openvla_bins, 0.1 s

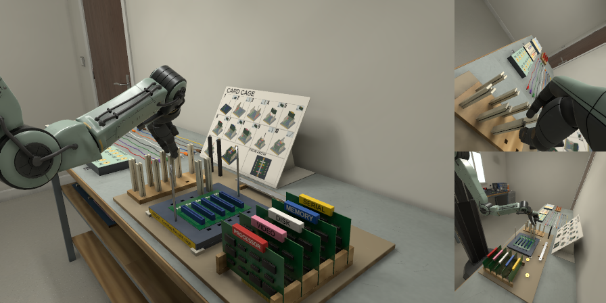R -168 -4 999, 25 79 56, -60 -33 73, 11, tips 20 35 149, 21 77 150, 8 52 88, -13 48 79. Base. Camera 447, -4 -95 -32

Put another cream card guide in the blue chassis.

128 134 130 128 128 128 24 128 128 128 128 128 128 128 128 128 128 128 128 128 128 128
